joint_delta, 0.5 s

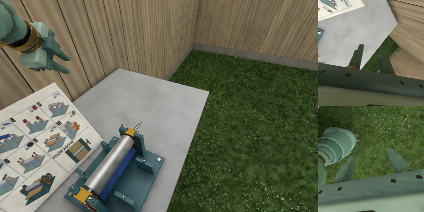R joints 110 93 -79 125 -130 139 -42, 321 -423 304, 1 1 -100, 39 -92 -1, 76. L joints 79 41 -42 96 95 -114 -17, 621 254 339, 59 -13 -80, 80 -1 59, 34. Torso joints 324. Base. Head -6 43. Camera 154 -8 565, 73 -7 -68, -10 -100 0

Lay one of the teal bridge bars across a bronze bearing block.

R500500500500499501499500 L286682717530530791717500 B500500500
